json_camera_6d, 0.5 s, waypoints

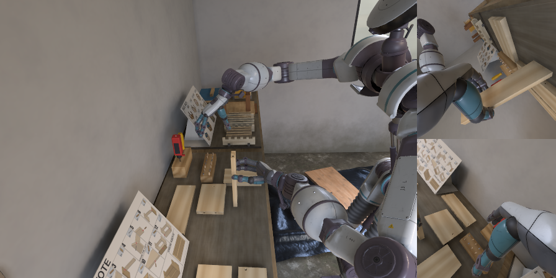R 29 -42 1291, 10 87 49, -96 22 -19, 119, tips 21 -14 152, 30 130 154, 6 130 155. L 119 141 1146, -99 1 14, -12 50 -86, 48, tips 20 -23 153, 29 -91 154, 4 -92 154. Base. Camera 1704, -9 -87 -49
{"right": {"position": [0.029, -0.042, 1.291], "rotation": [0.273, 0.449, -0.851, -0.957, 0.216, -0.193], "gripper": 0.119, "thumb": [0.021, -0.014, 0.152], "index": [0.030, 0.130, 0.154], "middle": [0.006, 0.130, 0.155]}, "left": {"position": [0.119, 0.141, 1.146], "rotation": [0.080, 0.866, 0.493, -0.117, 0.499, -0.859], "gripper": 0.048, "thumb": [0.020, -0.023, 0.153], "index": [0.029, -0.091, 0.154], "middle": [0.004, -0.092, 0.154]}, "base": [0.000, 0.000, 0.000]}

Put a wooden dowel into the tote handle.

{"right": {"position": [0.029, -0.042, 1.291], "rotation": [0.273, 0.449, -0.851, -0.957, 0.216, -0.193], "gripper": 0.119, "thumb": [0.021, -0.014, 0.152], "index": [0.030, 0.130, 0.154], "middle": [0.006, 0.130, 0.155]}, "left": {"position": [0.120, 0.146, 1.148], "rotation": [0.084, 0.866, 0.492, -0.117, 0.499, -0.859], "gripper": 0.034, "thumb": [0.025, -0.064, 0.140], "index": [0.029, -0.063, 0.146], "middle": [0.005, -0.077, 0.150]}, "base": [0.000, 0.000, 0.000]}
